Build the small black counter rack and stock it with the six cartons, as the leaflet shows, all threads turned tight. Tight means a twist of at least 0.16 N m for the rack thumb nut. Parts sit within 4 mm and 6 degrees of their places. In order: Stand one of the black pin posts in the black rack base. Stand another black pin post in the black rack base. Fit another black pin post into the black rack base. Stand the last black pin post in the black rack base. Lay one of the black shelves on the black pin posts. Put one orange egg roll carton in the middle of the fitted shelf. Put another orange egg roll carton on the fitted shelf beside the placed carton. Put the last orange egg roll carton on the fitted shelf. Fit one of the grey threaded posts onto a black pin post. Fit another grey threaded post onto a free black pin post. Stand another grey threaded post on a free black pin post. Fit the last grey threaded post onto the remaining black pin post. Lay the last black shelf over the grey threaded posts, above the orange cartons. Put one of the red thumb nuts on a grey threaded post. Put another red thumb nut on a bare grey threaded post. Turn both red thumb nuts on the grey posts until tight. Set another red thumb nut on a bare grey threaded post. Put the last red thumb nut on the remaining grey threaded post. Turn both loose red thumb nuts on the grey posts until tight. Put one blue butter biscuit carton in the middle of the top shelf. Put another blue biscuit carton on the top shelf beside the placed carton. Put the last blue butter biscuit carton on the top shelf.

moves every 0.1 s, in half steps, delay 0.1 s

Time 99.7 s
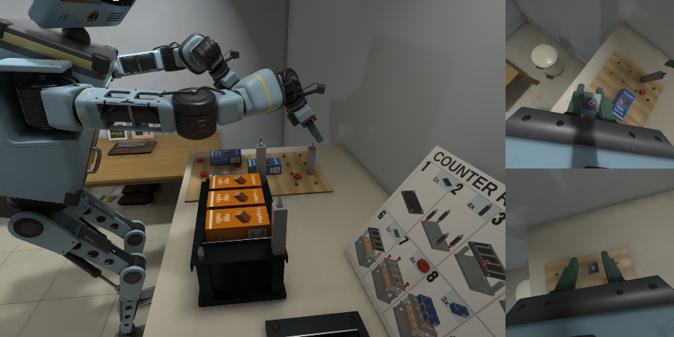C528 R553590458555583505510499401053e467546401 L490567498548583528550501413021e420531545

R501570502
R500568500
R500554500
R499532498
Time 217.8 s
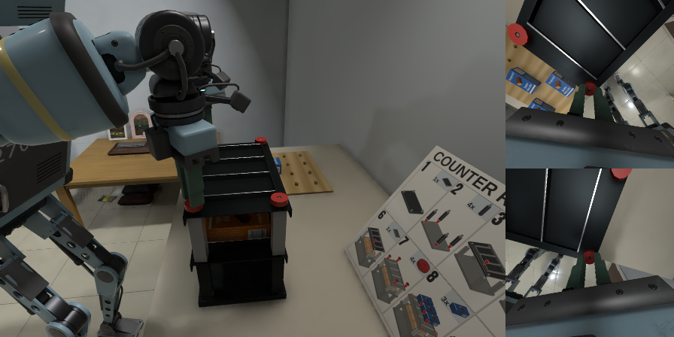C528 R476561337499600499574500433017e406525312 L470560397499600500428500431017e436519464

R500500500500396500500e500496500 L500502500500394500500e498492501
R500500500500394500500 L500502500500396500500
R500500500500394500500 L500498500500396500500
R500502500500396500500 L500500500500394500500e497492503
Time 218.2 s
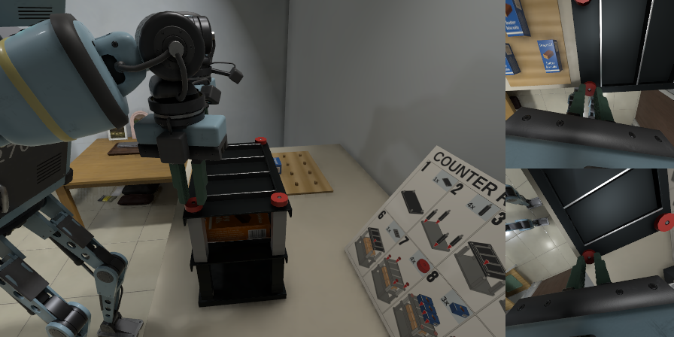C528 R476561337499600500600501507017e406525312 L470560397499600501500501400017e435518464

R501500502500396500500 L500502500499394498500
R500500500499396498500 L500500500500396500500
R500502500499394498500e497496497 L500500500500396500500e499492498
R502500499502396499500 L500500500500396500500
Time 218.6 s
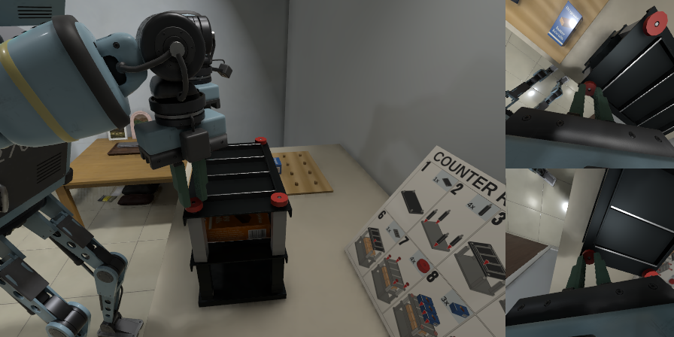C528 R476562337499600499564501577017e406525312 L470561397499600501572501430017e435516464

R500498500502396499500 L500500500499394498500
R500502500500394500500 L500500500500394500500e498492501
R500502500500402500500 L500500500500402500500
R500506500500440500500 L500508500500440500500
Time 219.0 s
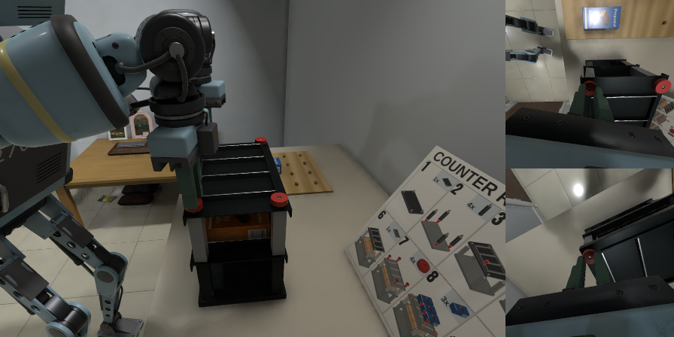C528 R477561337499600500492500600017e406525312 L470560397499600501600501501017e434514464

R500512500499486498500 L500514500500486500500
R500510500500542500500e500500497 L502510499500542500500e501504502
R500510500501588502500e502500499 L502510499500588500500e504506502
R503512500501606502500e499502498 L502510499500608500500e506510500
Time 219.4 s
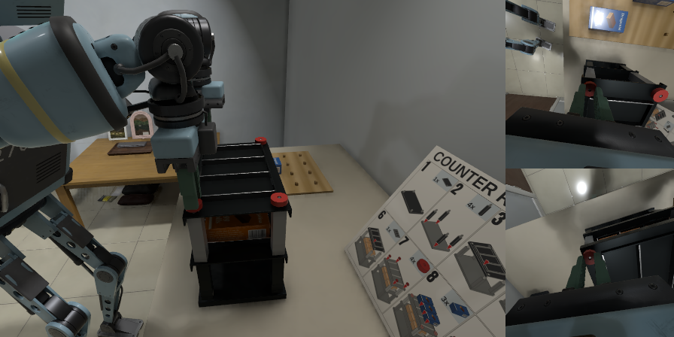C528 R476562337499600500525501597017e406525312 L470561397500600500595500468017e435515464

R503512500501610502500 L502510499501610502500e501510502
R501512502501612502500 L502510499501610502500
R501512502501610502500 L502510499500610500500
R503512500501610502500 L502510499500612500500
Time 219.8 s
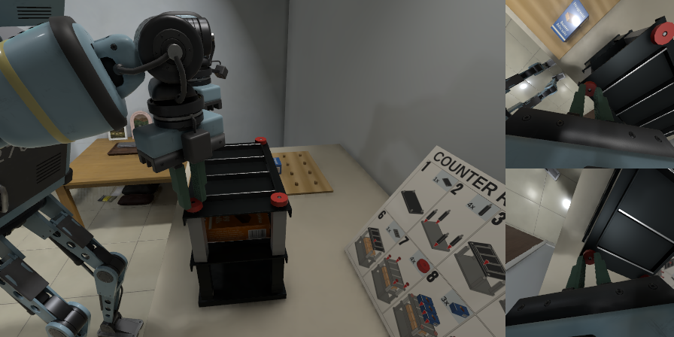C528 R476562337499600500583501556017e406525311 L470561397500600500550500413017e435517464

R503512500501610502500e499502498 L503510500500610500500e504508502
R503512500501610502500e499500498 L502510499501610502500e502506499
R503510500500610500500e499504498 L502510499501610502500e504508499
R503510500500610500500e502506499 L502510499500610500500e504510502
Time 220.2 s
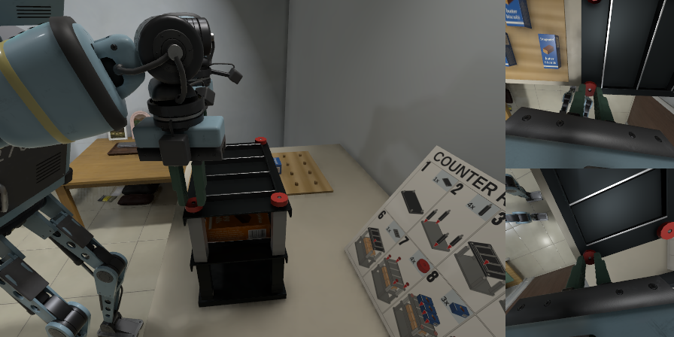C528 R476562337499600499597500477018e406525311 L470561397500600500471500404017e435518464

R503512500501610502500e500504500 L503510500500610500500e506510500
R503512500501610502500 L502510499501610502500e502510499
R503512500501610502500 L502510499501610502500e502508499
R503512500501610502500 L502510499500610500500e503508500
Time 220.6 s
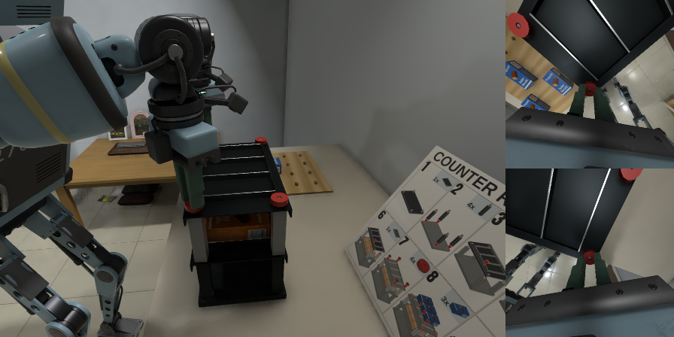C528 R476562337499600500550500413017e406525311 L470561397500600500410500456017e436519464

R503512500501610502500 L502510499500612500500
R503512500501610502500 L503510497501610502500
R503512500501610502500 L503510497501610502500
R503512497501610502500e500502500 L502510499500610500500e504506502
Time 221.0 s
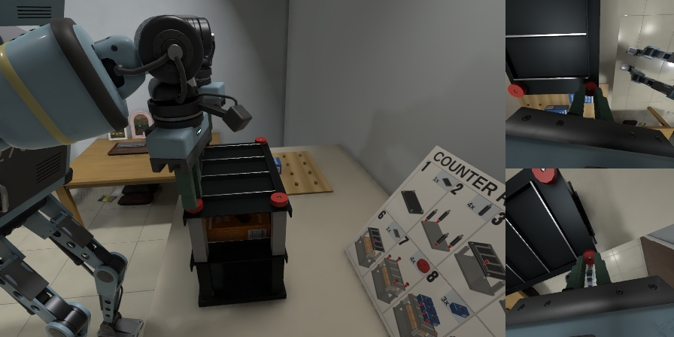C528 R476562337500600500470500405017e406526312 L470561397499600500407499536017e436521464

R503512497501610502500e499500498 L502510499500610500500e503504503
R502512499500612500500 L502510499500612500500e503508500
R502512499501612502500 L502510499501612502500e502508499
R504512499501610502500 L502510499501610502500e502508499
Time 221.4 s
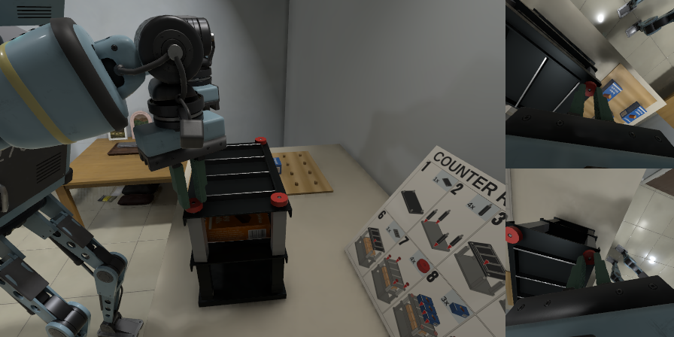C528 R476562337499600500410499457017e406526311 L470561397500600500464500593017e436521464

R504512499501610502500 L502510499500610500500e501506504
R502512499500610500500 L502510499500610500500e501504502
R502510499500610500500 L502510499501610502500
R502512499501610502500 L502510499501610502500
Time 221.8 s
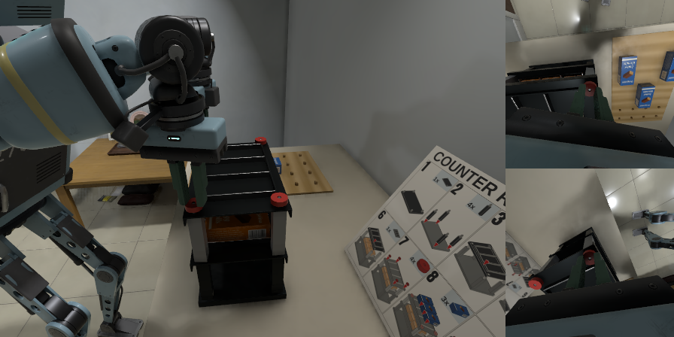C528 R476562337500600500407500537017e406526312 L470561397500600500544500590017e436522464

R502512499501602502500 L502510499501602502500
R502510499498564501500 L502510499500564500500
R502510499498524501500 L502510499500524500500
hold
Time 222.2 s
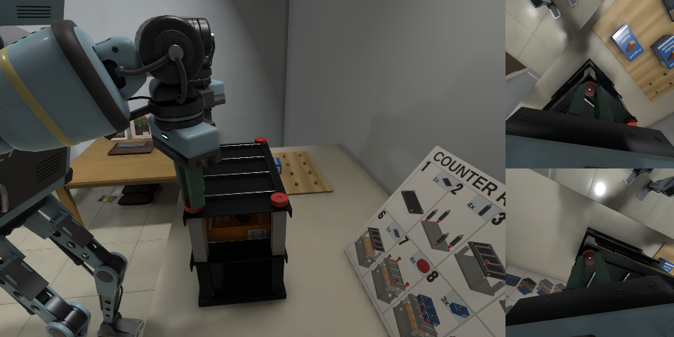C528 R476562337499600499435500576017e407527312 L470561397500600500580500559017e436523464

hold
R502504499501486502500 L502502499501486502500
R502498499500466500500 L502496499500464500500e499488498
R502496499500436500500e496490498 L500496500500434500500
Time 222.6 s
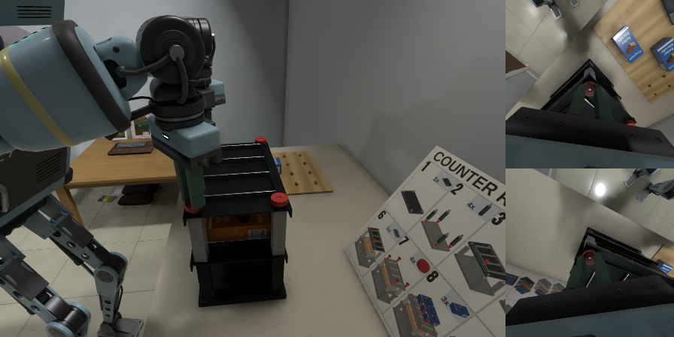C528 R477562337499600500426500567017e407527312 L470561396500600501572500569017e436522463

R500496500500408500500 L498496501500410500500
R498498501500398500500 L500500500500398500500
R500502500500396500500 L500500500500396500500
R502502499500396500500 L500502500500396500500e498494504
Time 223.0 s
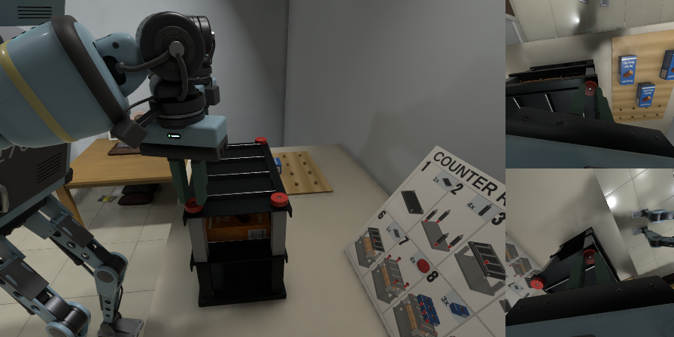C528 R476561337499600500400499500017e407526312 L470561396499600500506500600017e436522463

R500502500500396500500 L500502500500396500500
R498500501500396497500e498494494 L500500500500396500500
R500502500500394500500 L500500500500394500500
R500500497500394500500 L500500500500394500500e498492501
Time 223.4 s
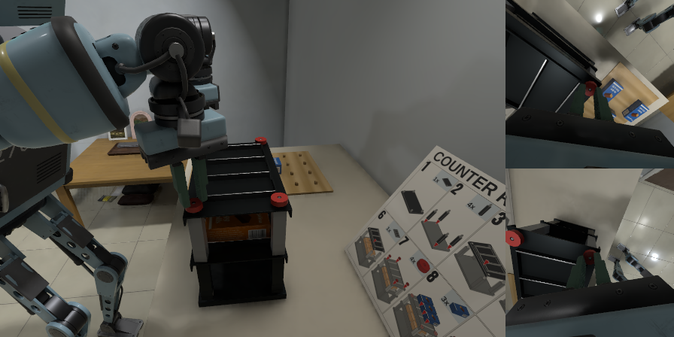C528 R476561336499600499431499428017e406525312 L470561396499600500433499574017e436521464

R501500502500396500500 L500500500500396500500
R500500500499396498500 L500500500500396500500
R498504501500394500500 L500504500500396500500
R500502500500394500500 L502502499500394500500e498496501
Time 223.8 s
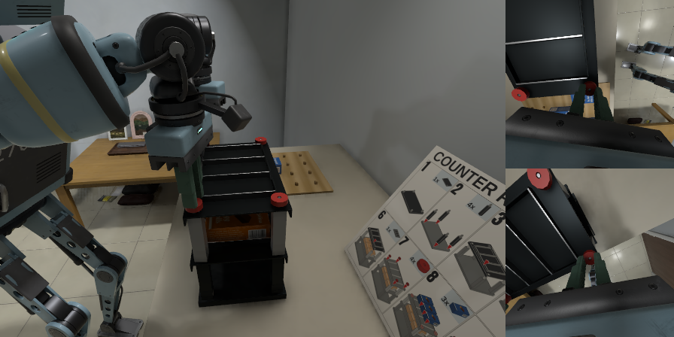C528 R476561337499600500504500400017e406526312 L470561397499600500400499504017e436520464

R500502500500396500500e500494500 L500500500500394500500
R500500500499396498500 L500498500500396500500
R500498500499396498500 L500500500500396500500e497490503
R500500500500394500500 L500502500500394500500
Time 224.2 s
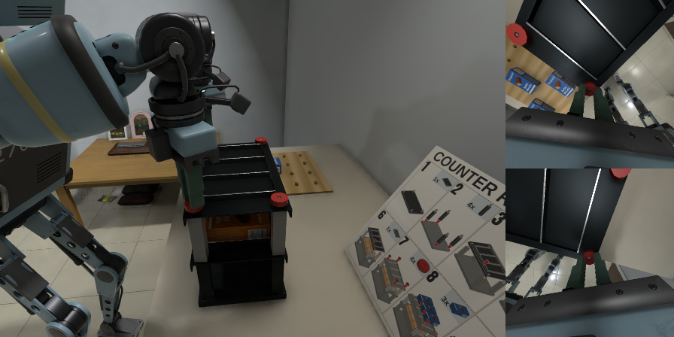C528 R476562337499600499574500433017e406525312 L470561396500600500428500431017e435518464

R500500500500394500500 L500500500500394500500
R500500500500396500500e496496498 L500500500500396500500
R500502500500396500500 L500500500500396500500
R500500500500396500500 L500500500500396500500
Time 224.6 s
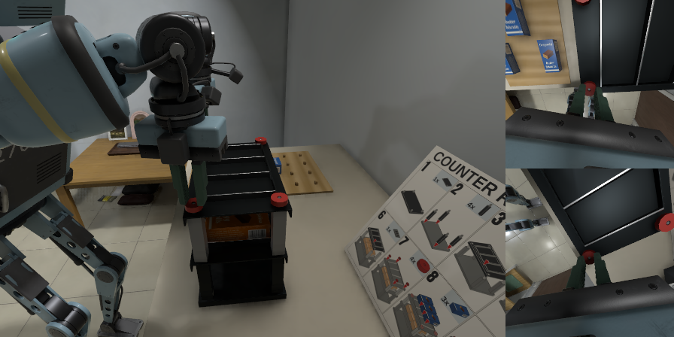C528 R476561337499600500600501507017e406525312 L470561396500600501500501400017e435517464

R500502500499394498500 L500502500500396500500e499492498
R500500500500396497500 L500502500500396500500
R500500500500396500500 L500500500499394498500
R500502500500396500500e500496500 L500500500499394498500e498490504
